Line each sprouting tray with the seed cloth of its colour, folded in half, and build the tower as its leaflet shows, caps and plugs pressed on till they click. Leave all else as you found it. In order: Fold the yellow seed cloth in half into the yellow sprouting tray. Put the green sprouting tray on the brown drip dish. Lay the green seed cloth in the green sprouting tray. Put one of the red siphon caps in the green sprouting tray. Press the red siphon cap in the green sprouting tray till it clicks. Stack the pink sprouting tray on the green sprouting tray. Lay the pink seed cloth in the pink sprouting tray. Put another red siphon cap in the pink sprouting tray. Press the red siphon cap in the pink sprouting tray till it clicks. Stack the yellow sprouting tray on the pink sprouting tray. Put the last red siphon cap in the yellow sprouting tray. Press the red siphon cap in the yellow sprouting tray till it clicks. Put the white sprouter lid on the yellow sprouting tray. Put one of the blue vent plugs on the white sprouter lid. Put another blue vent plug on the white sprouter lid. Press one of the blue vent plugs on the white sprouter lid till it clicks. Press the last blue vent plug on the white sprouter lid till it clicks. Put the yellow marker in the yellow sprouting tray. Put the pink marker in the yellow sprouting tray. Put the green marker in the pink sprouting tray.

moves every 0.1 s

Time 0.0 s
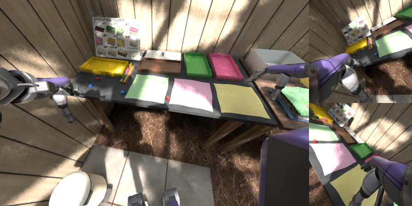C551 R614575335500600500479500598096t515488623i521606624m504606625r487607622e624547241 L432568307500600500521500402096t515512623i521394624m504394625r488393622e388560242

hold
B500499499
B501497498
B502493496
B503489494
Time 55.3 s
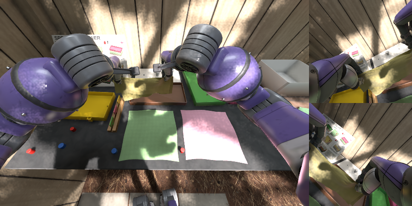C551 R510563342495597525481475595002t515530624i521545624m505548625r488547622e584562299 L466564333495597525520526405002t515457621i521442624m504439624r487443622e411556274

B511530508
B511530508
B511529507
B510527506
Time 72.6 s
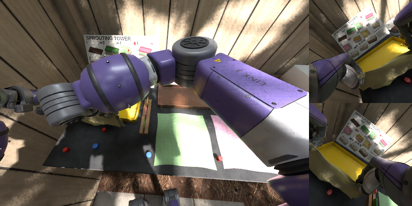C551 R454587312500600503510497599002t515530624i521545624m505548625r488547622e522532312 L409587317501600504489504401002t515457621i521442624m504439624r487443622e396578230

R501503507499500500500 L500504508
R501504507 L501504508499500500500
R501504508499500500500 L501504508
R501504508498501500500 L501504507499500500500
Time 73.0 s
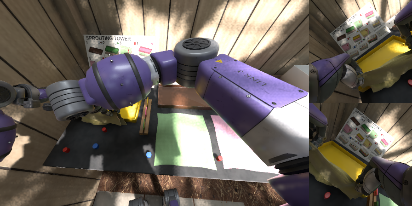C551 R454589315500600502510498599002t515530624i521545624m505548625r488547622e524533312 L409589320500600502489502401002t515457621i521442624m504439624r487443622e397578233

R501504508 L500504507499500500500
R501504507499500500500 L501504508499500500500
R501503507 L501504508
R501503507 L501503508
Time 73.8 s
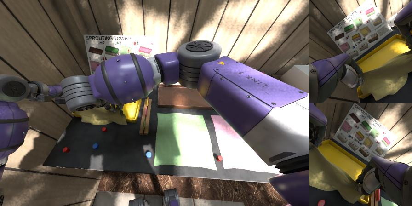C551 R455592322500600500511500599002t515530624i521545624m505548625r488547622e526535313 L410592327500600501489501401002t515457621i521442624m504439624r487443622e399579238

R501504507 L501503507
R501504507 L501503507
R501503507 L501503508
R501504507 L501503508
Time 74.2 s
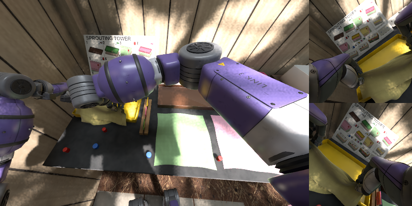C551 R456594325500600500511500599002t515530624i521545624m505548625r488547622e527535313 L410593331500600501489501401002t515457621i521442624m504439624r487443622e400579241

R500504507 L500503507
R500503507 L500503507
R501502504
L501501501
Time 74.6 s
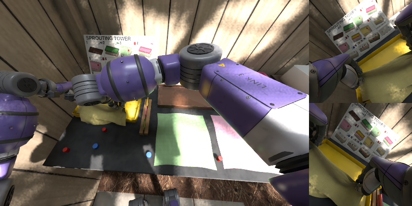C551 R456595328500600500511500599002t515530624i521545624m505548625r488547622e527536313 L410595333500600501489501401002t515457621i521442624m504439624r487443622e401579243

hold
L500500500
hold
R500502502 L500501503
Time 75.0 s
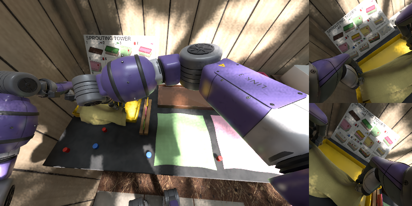C551 R456596328500600500511500599002t515530624i521545624m505548625r488547622e528536313 L411595333500600501489501401002t515457621i521442624m504439624r487443622e401579243

R500504504 L500503505499500500500
R500505505 L500504506
R500505505 L500504507
R500505505e499499500 L501503507
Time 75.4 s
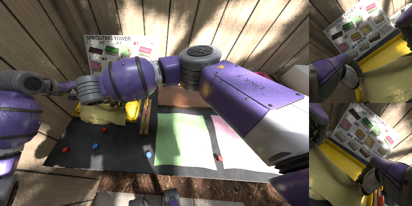C551 R456598330500600500511500599002t515530624i521545624m505548625r488547622e528537313 L411596336500600500489500401002t515457621i521442624m504439624r487443622e402579245

R501505506 L501503507
R501505506 L501503507
R501505505 L501504507
R500505505 L500504507
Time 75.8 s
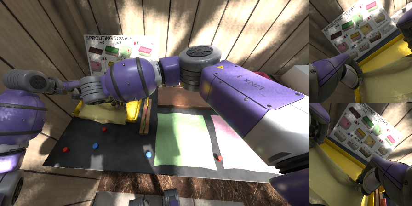C551 R456600332500600500511500599002t515530624i521545624m505548625r488547622e528537313 L411598339500600500489500401002t515457621i521442624m504439624r487443622e403579248

R500505505 L500503507500499500500
R500504505 L501503507
R500503505 L501502506
R501502505 L500501506
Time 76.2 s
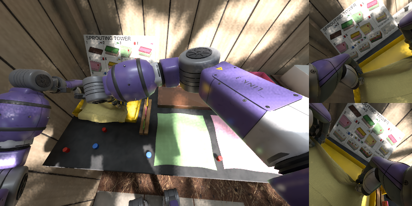C551 R456602335500600500511500599002t515530624i521545624m505548625r488547622e528538313 L411599342500600500490500400002t515457621i521442624m504439624r487443622e405578250

R500502505 L500501507
R500502505 L501501507
R501503505 L501502506
R501503505 L501501506
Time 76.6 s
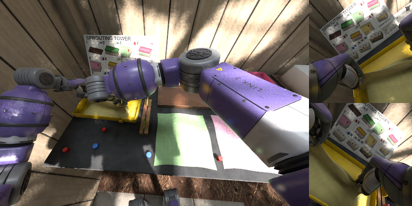C551 R456602337500600500511500599002t515530624i521545624m505548625r488547622e528539313 L412599345500600500490500400002t515457621i521442624m504439624r487443622e406578252

R501502505 L501501507
R500502505 L500502507
R500502506 L500502507
R500502505 L501501507
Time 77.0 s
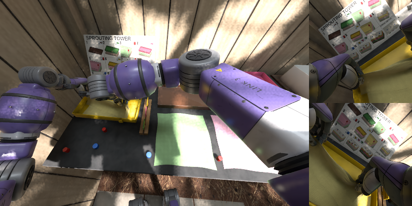C551 R456603339500600500511500599002t515530624i521545624m505548625r488547622e528539313 L412600348500600499490499400002t515457621i521442624m504439624r487443622e407577255

R501502504 L501501507
R501502503
L500500501
hold
hold
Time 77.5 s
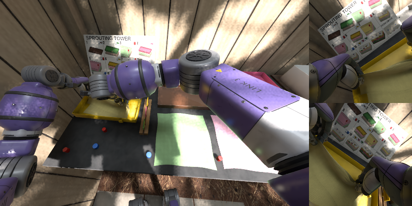C551 R457604340500600500511500599002t515530624i521545624m505548625r488547622e528540313 L412600350500600500490500400002t515457621i521442624m504439624r487443622e408577256

R500497498 L499499496
R500495495 L499499493
R500494493 L499498491
R499494493 L500498491
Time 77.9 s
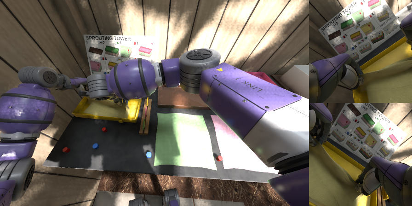C551 R457603339500600500511500599002t515530624i521545624m505548625r488547622e528539313 L412600348500600500490500400002t515457621i521442624m504439624r487443622e407577254

R499493494500499500500 L500498492500501500500
R499494494e500493501 L499499492
R500494494 L499498491
R499493494 L499498491
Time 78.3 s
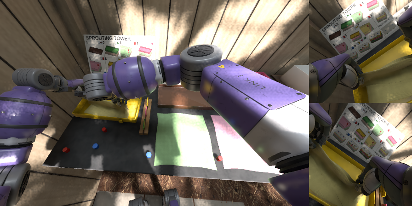C551 R456600336500600500510500600002t515530624i521545624m505548625r488547622e528537313 L412599344500600500489500401002t515457621i521442624m504439624r487443622e405578251

R499493494 L499498491
R499494493 L499499492
R500494493 L499499492
R500494494 L500498492
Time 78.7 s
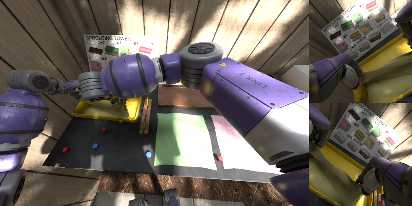C551 R456597333500600500510500600002t515530624i521545624m505548625r488547622e528536313 L411598340500600500489500401002t515457621i521442624m504439624r487443622e404579248

R499495494 L500499492
R499495493 L500499492
R499495493 L499500492
R499495493 L499500492
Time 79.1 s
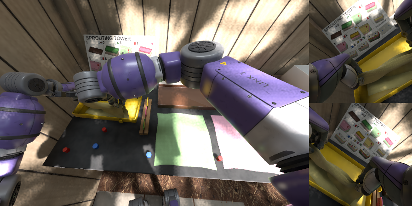C551 R456595330500600500510500600002t515530624i521545624m505548625r488547622e528535313 L411598337500600500489500401002t515457621i521442624m504439624r487443622e403579245

R499496493 L500500493
R499496492 L500500493
R499495492 L499500492
R499495493 L499500492
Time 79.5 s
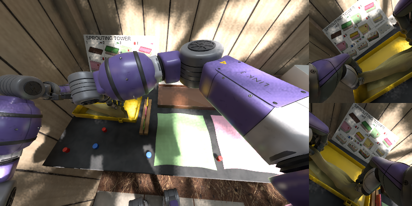C551 R455593327500600500510500600002t515530624i521545624m505548625r488547622e527534313 L411598333500600500489500401002t515457621i521442624m504439624r487443622e402580242

R499496493 L500500493
R499496493 L500501493
hold
R500499498
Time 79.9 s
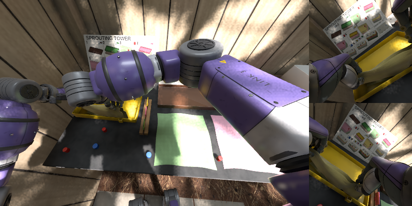C551 R455591324500600500510500600002t515530624i521545624m505548625r488547622e527534313 L411598330500600500489500401002t515457621i521442624m504439624r487443622e401580239

hold
L500500500
hold
hold
L500498499
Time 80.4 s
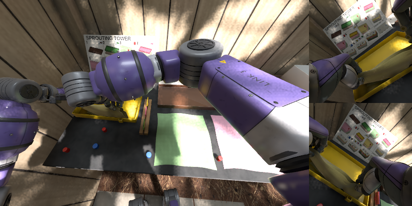C551 R455591324500600500510500600002t515530624i521545624m505548625r488547622e526534313 L411598330500600500489500401002t515457621i521442624m504439624r487443622e401580239

L500495499
L499494499
L499495499
L500495499
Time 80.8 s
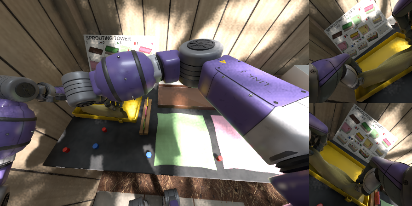C551 R455591324500600500510500600002t515530624i521545624m505548625r488547622e526534313 L411596330500600500489500401002t515457621i521442624m504439624r487443622e400579239

L500495499
L500494499
L500495499
L500497499
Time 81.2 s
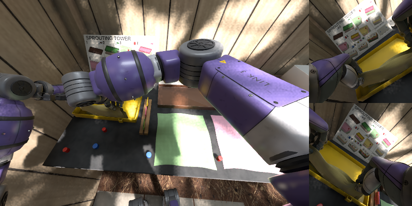C551 R455591324500600500510500600002t515530624i521545624m505548625r488547622e526534313 L411594329500600500489500401002t515457621i521442624m504439624r487443622e400579240

L500499500
hold
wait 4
R502500500 L501501498
R503500499 L503502496
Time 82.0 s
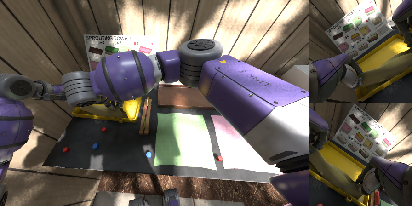C551 R455591324500600500510500600002t515530624i521545624m505548625r488547622e527534313 L411593329500600500489500401002t515457621i521442624m504439624r487443622e400579240

R503500498 L504503495
R503501497 L504503495
R504501498501501500500 L503503495
R504500498 L503503496
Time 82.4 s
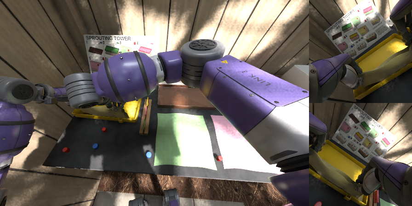C551 R457591323500600501510500599002t515530624i521545624m505548625r488547622e528534313 L413595327500600500489500401002t515457621i521442624m504439624r487443622e400580237

R502501499500500500500e502496501 L502503498
R501502501 L501504500
R500502502 L500504501
R500502502 L500504501
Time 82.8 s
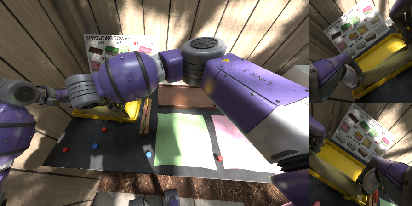C551 R457592323500600500511500599002t515530624i521545624m505548625r488547622e528533313 L413596326500600500489500401002t515457621i521442624m504439624r487443622e400580237

R500503502 L501503502
R500504504 L501503503
R501504506 L500502504501500500500
R501504506 L500502505
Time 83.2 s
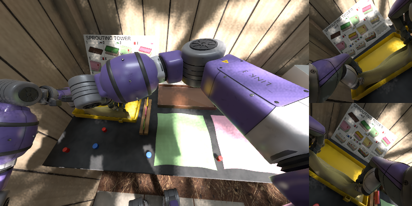C551 R458593325500600501511499599002t515530624i521545624m505548625r488547622e529534313 L413597328500600500489500401002t515457621i521442624m504439624r487443622e401581237

R501503505 L500502505
R500503505 L501502505
R500504505 L501502504
R500504505 L500503504
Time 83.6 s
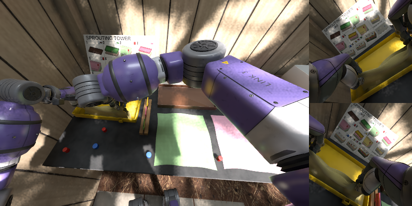C551 R458595327500600500510500599002t515530624i521545624m505548625r488547622e529535313 L414598330500600500489500401002t515457621i521442624m504439624r487443622e401581239

R501503506 L500503505
R501503506 L501502505
R501504506 L501502505
R501505506 L500503505
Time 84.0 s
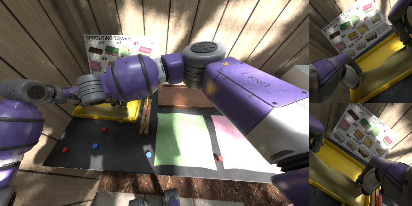C551 R458596330500600500510500599002t515530624i521545624m505548625r488547622e530535314 L414600332500600501489501401002t515457621i521442624m504439624r487443622e402581240

R501505506 L500504505
R500505506 L501503505
R500504506 L501503505
R501504506 L500503505
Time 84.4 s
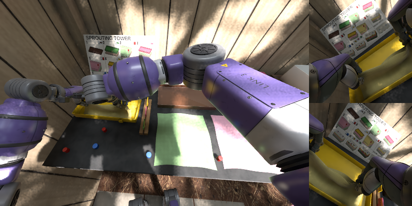C551 R458598332500600500510500599002t515530624i521545624m505548625r488547622e530537313 L414601334500600500489500401002t515457621i521442624m504439624r487443622e403581242

R501505506 L500503504
R501505506 L501503504
R500504506 L501504505
R501504506 L500504505
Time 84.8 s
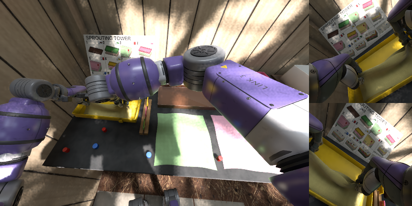C551 R459600335500600500510500599002t515530624i521545624m505548625r488547622e530538313 L414602336500600500489500401002t515457621i521442624m504439624r487443622e404581243

R501505506 L500503505
R501505506 L501503505
R500504506 L501503505
R501504506 L501503505
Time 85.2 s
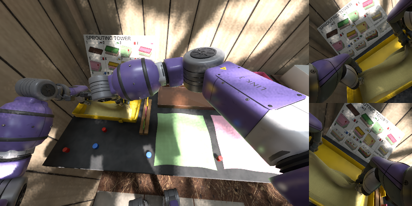C551 R459602337500600500510500599002t515530624i521545624m505548625r488547622e531539313 L414604338500600501489501401002t515457621i521442624m504439624r487443622e405582245

R501505505 L500504505
R501505506 L500504504
R500505506 L500504504
R500505505 L501504505
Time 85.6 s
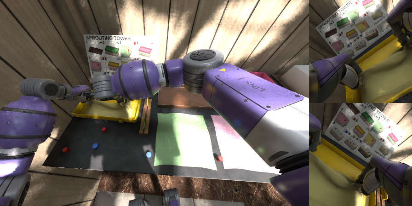C551 R459604340500600500511500599002t515530624i521545624m505548625r488547622e531540313 L414606340500600500489500401002t515457621i521442624m504439624r487443622e406582246

R500505505e499499500 L501504505
R501505505 L501504505
R501504505 L500504505
R501505506 L500504505
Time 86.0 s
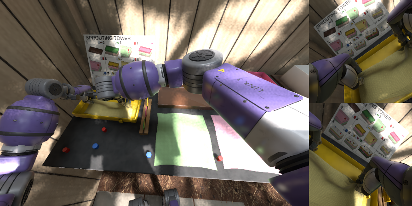C551 R459606342500600500510500599002t515530624i521545624m505548625r488547622e531540313 L415607342500600500489500401002t515457621i521442624m504439624r487443622e407582248

R500505506 L501504504
R500505505 L501505504
R501505505 L501505505
R501505505 L500505505
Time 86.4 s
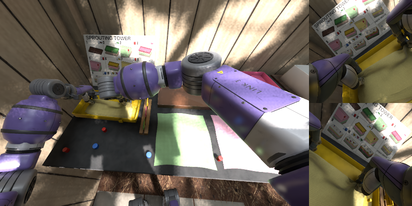C551 R460609345500600500511500599002t515530624i521545624m505548625r488547622e530541313 L415609344500600501489501401002t515457621i521442624m504439624r487443622e408582249

R501505505 L500504505
R500505505 L501503504
L500502503
L500501501
